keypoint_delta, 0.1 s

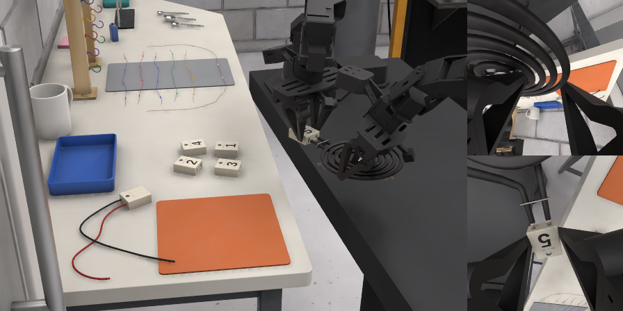R 129 554 1078, -5 100 6, -77 0 -63, 35. L 183 547 933, -50 84 22, -55 -11 -83, 42. Camera 639, 0 49 87, 100 0 0

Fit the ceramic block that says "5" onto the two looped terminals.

R500500500491500493507500505 L500500500506501508494499491
